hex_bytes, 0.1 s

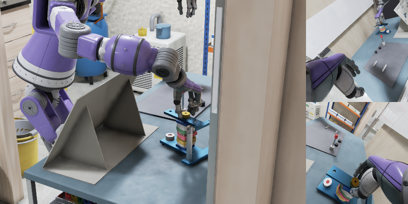R 103 659 1426, 0 100 0, 74 0 67, 32, tips 15 23 124, 24 70 125, 6 71 126, -10 40 66. L 139 506 2127, 0 100 0, -59 0 81, 39, tips 15 -20 124, 24 -73 125, 7 -74 126, -10 -41 66. Base. Camera 798, 0 40 92, 100 0 0

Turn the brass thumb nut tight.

8037F97FC8007FD769A85800800800800800800800800800800800800800800800800800800989800800800800800800800800800800800800800800800
